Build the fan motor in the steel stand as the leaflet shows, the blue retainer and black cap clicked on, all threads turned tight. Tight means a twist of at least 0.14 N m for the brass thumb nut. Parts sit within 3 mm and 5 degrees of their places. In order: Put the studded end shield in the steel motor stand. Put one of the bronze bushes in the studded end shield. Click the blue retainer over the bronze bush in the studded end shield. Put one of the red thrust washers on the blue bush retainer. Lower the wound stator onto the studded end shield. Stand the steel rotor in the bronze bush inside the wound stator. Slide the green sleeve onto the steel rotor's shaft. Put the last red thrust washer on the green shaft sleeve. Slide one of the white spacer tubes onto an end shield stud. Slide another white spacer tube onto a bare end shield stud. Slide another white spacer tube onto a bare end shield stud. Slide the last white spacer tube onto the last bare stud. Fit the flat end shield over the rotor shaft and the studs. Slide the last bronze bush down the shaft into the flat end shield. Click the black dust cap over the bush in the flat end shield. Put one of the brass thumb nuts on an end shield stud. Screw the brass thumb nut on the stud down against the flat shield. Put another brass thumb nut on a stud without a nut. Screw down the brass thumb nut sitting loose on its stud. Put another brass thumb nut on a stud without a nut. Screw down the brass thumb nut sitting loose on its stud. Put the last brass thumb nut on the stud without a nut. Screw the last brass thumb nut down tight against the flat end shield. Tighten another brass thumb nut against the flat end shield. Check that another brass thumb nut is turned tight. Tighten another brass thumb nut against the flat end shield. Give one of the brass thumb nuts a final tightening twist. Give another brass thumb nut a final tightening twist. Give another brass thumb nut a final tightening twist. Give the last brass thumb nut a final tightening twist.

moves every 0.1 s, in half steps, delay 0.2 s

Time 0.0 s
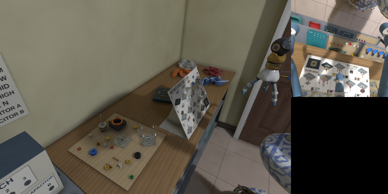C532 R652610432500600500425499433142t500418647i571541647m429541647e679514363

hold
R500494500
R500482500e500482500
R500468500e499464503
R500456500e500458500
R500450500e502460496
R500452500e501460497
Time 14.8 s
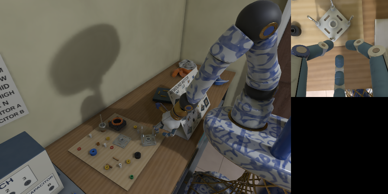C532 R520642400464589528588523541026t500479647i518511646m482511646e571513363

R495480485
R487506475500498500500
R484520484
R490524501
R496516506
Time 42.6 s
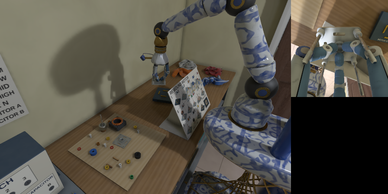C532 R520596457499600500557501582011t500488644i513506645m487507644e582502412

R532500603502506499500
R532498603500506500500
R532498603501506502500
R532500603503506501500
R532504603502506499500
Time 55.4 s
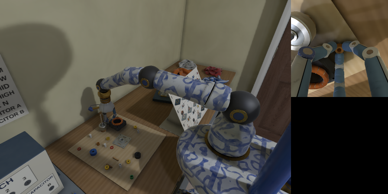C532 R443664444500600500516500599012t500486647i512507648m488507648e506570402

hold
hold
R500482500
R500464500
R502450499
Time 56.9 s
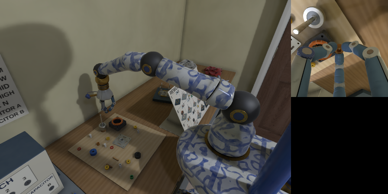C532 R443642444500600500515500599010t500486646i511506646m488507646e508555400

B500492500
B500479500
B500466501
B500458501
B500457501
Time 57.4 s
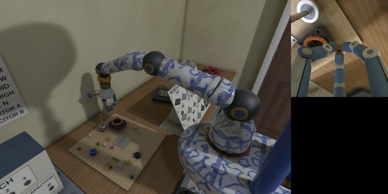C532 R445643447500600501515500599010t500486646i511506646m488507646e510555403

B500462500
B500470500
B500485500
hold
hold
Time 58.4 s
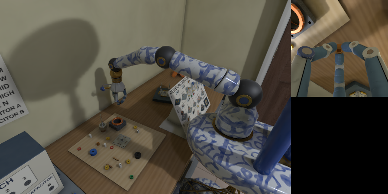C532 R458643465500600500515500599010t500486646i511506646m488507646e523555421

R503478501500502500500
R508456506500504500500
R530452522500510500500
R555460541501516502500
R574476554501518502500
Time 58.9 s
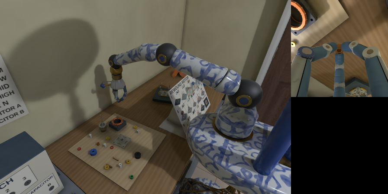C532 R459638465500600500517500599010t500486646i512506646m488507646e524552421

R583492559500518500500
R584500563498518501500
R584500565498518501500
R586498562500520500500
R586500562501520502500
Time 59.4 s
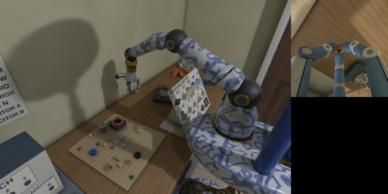C532 R481633481498600500534500594010t500487646i512506646m488507646e534539426

R583498561501518502500
R586498562500518500500
R585500561500518500500
R584500563500520500500
R584500563500520500500i491497496m508494496
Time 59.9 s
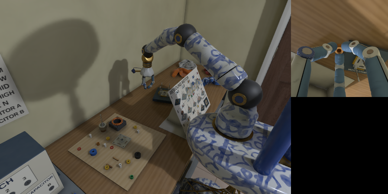C532 R504632499497600501551501586010t500487646i512506646m488507646e544535435

R584500563501518502500
R584500563501518502500
R583500559500518500500
R571506550500516500500
R555514541501514502500i493495496m510495495
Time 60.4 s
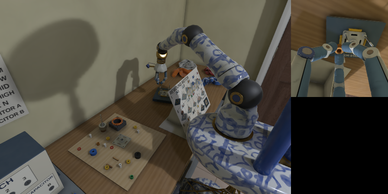C532 R528632517496600501566502575011t500487646i511507646m487506647e555538444

R533524525501508502500
R514530510500504500500
R503520501
R500504500502502499500
hold
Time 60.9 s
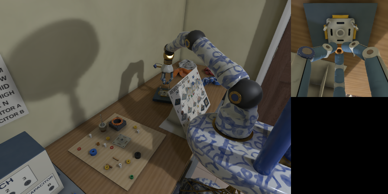C532 R538638524495600501573503569010t500487646i511506646m488507647e561544451

hold
R497504503
R497512505
R499522504
R499530503
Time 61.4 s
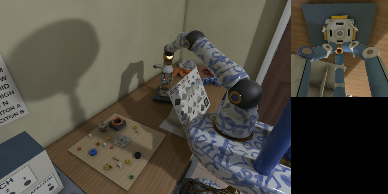C532 R538639525495600502573502568010t500487646i511506646m488507647e561545451

R500540500
R500546500
R500538500
R500528500
R500520500
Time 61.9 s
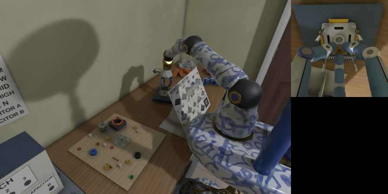C532 R538649525495600502573502568010t500487646i511506646m488507647e560551453

R500514500
hold
hold
hold
R502504499
R504510499
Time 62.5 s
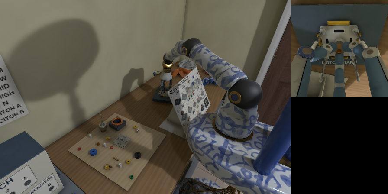C532 R538653525495600502573502568010t500487646i511506646m488507647e560554454

R502512499
R500512500
R500510500
R500510500
R500508500
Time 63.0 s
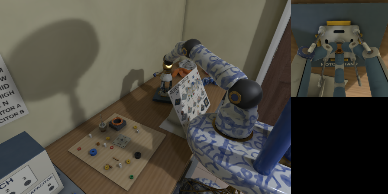C532 R538656525495600502573502568010t500487646i511506646m488507647e560555454

R500506500
hold
hold
Rt500504498i496498498m505497497
Rt500501500i499500500m500500501
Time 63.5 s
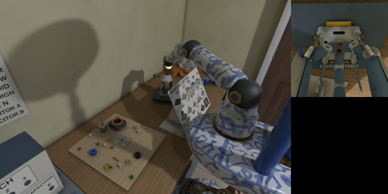C532 R538657525495600502573502568010t500487646i511506646m488506646e560556455

Rt500499500i501500500m499501500
Rt500498500i501501500m498501500
Rt500498499i502501499
Rt500498499i502502499m497502500
Rt500497500i502502500m495503501
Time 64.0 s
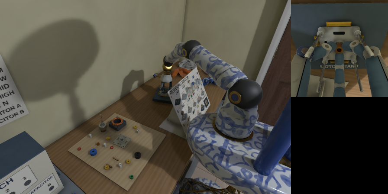C532 R538657525495600502573502568013t500485647i513507647m488507646e560557455

Rt500498500i502501500
Ri502501500
Rm499500500
hold
Rm501500500
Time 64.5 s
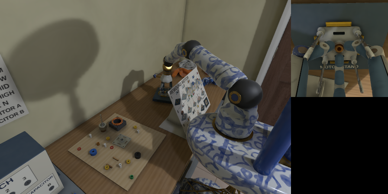C532 R538658525495600502573502568021t500481646i516509646m483509647e560557455

hold
R500488500t500493500i505503500m495503500
R500466500t500490500i509505500m491505500
R501442497
R502420499
R489418487m498501500
R470434461
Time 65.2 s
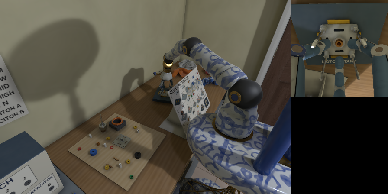C532 R538651525495600502573502568038t500473646i523513646m477513647e560552453

R455460439
R443486424
R438500419497500499500
R435504416
R435506416
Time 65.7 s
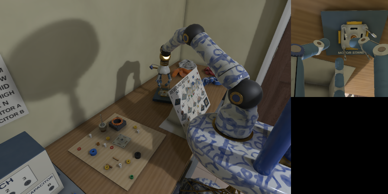C532 R529636513495600502573502568042t500472646i525514646m475514647e555536443

R437506416
R437506417
R436506414
R436504414499500498500
R437504416
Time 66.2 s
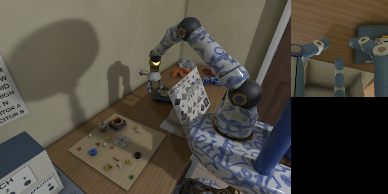C532 R511638489496600502573502568042t500471646i525514646m475514647e546528430

R435506418
R437506417497500499500
R437504416
R436504414
R437506416
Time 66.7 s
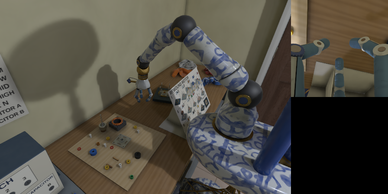C532 R494639466497600501573501568042t500471646i525514646m475514647e537526416

R437506417
R435506418
R435506416
R437504416499500498500
R439504417
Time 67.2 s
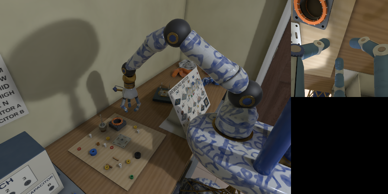C532 R476641442498600501573501568042t500471646i525514646m475514647e529528403

R437506417
R437506417
R437506417
R437506417
R437506416
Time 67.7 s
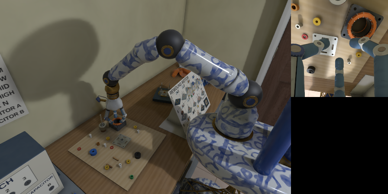C532 R458643418499600501573500568042t500471646i525514646m475514647e521535390

R437504416500500500500
R437508417
R440514419498500501500
R451530434
R474554466
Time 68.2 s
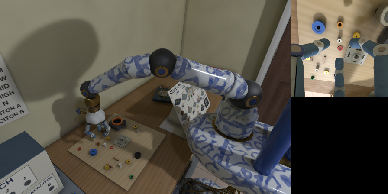C532 R442644397500600501573499568042t500471646i525514646m475514647e514549379

R490560489
R496548499
R498530501
R500512500
hold
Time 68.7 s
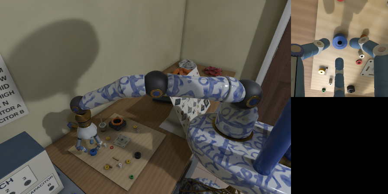C532 R434655386500600500573500568042t500471646i525514646m475514647e510566377

hold
hold
R503512501
R502522499
R502522499
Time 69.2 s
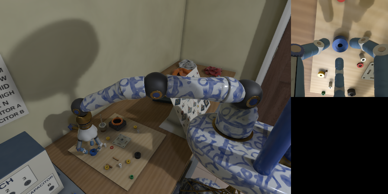C532 R434658385500600500573500568042t500471646i525514646m475514647e509566377

R500516500
R500512500
R500508500
hold
hold
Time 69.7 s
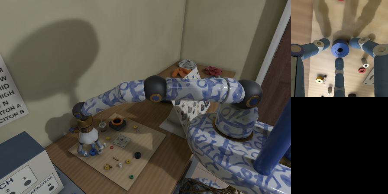C532 R434663385500600500573500568042t500471646i525514646m475514647e509570377

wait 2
Rt500502500i498499500m502499500
Rt500504500i496498500m504498500
Rm504498500
Rt500504500i496498500m504498500
Rt500504500i496498500m504498500
Rt500504500i496498500m504498500
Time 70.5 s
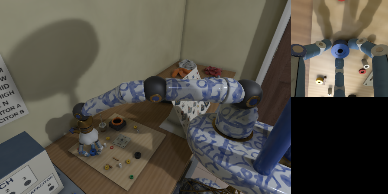C532 R434664385500600500573500568034t500475646i522513646m478512647e509570377

Rt500501500i498499499m502499499
Rt500504498i493496497m507496497
Rt500508496i488493494m512493494
Rt500510495i487492493m514492493
Rt500509496i487492494m513494494
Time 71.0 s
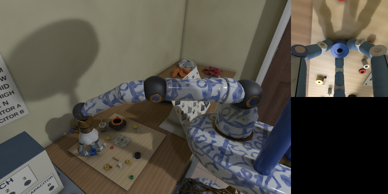C532 R434664385500600500573500568029t500478646i520512646m480511646e509570377

hold
hold
R500476500
R503450501
R506428504
R508412512
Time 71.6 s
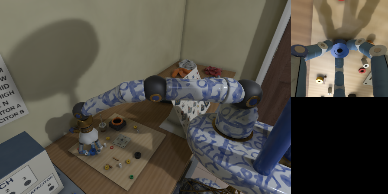C532 R434662385499600500573500568028t500478645i520511646m481510646e509568377

R521406527
R535412543
R548432562
R557452576
R561472583500500500500
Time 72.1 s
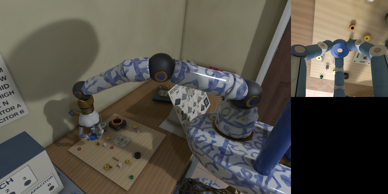C532 R438639391499600500573501568028t500478645i520511646m481510646e514547378

R566488586
R567496588
R567500588e528466546
R566500586502500499500e528470546
R567500588
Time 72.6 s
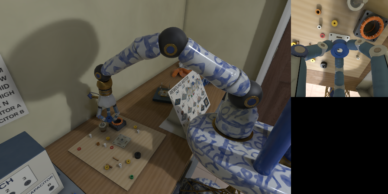C532 R455632414498600500573502568028t500478645i520511646m481510646e523530387

R567500588
R565498588
R565500588
R566500586500500500500
R565500584
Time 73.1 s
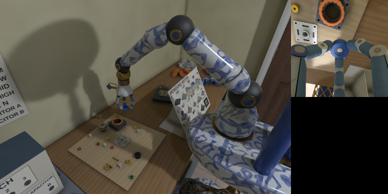C532 R473632438498600501573501568028t500478645i520511646m481510646e531524400

R566498586
R565498588
R564500586503500501500i488491494m513495495
R566500586
R566498586
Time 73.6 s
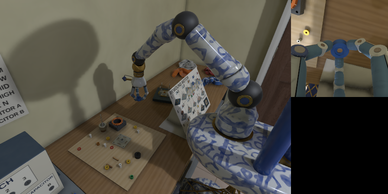C532 R492632463497600500573502568028t500478645i520511646m481510646e538522413

R564500586
R564502586
R566500586
R565500584
R566498586501500502500
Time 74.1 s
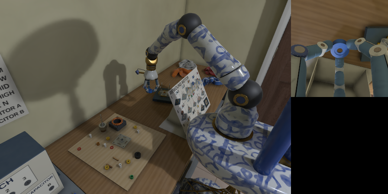C532 R510632487497600501573502568028t500478645i520511646m482511646e546525427

R567500588
R566500586
R563500583
R556506574503500501500
R545514559
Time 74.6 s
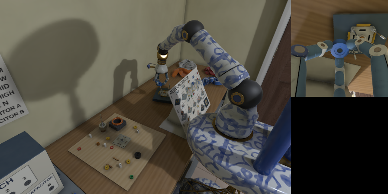C532 R528632511496600501573503568028t500478645i520511646m482511646e554534441

R526524536
R509530516
R501520504i487493494
hold
hold
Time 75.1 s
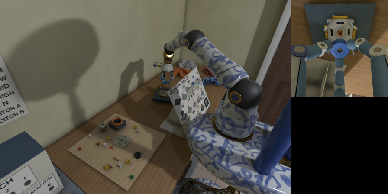C532 R538636525495600501573503569028t500478645i520511646m482511646e560545450

hold
R502504499
R503510501
R503520501
R501530502
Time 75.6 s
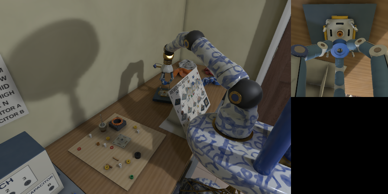C532 R538638525495600502573502569028t500478645i520511646m482511646e560545450

R500540500
R500544500
R502538499
R500526500
R500518500
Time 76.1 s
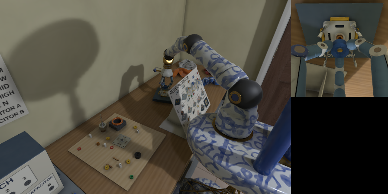C532 R538646525495600501573502569028t500478645i520511646m482511646e560550452

R500512500
R500506500
R500502500
hold
hold
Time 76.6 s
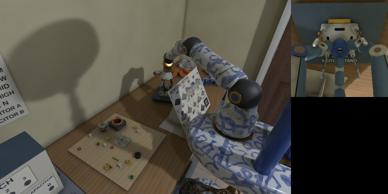C532 R538652525495600502573502568028t500478645i520511646m482511646e559553453

R502504499
R502510499t501508497i487492494m512494494
R502512499
R500512500
R500510500
R500510500
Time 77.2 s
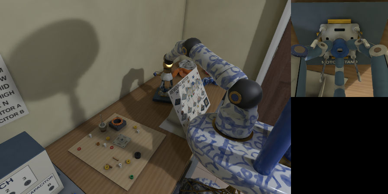C532 R539654525495600502573502568028t500478646i520511646m482510646e559554454

R500510500
R500510500
R500512500
R500512500
R500508500
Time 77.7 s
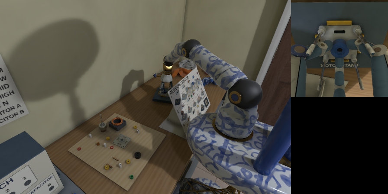C532 R538657525495600502573502568028t500478646i520511646m482510646e559556454

hold
Rt501509496i486493493m510495495
hold
Rt501513495i482491491m515492493
Rt501524487i470483479m529484481
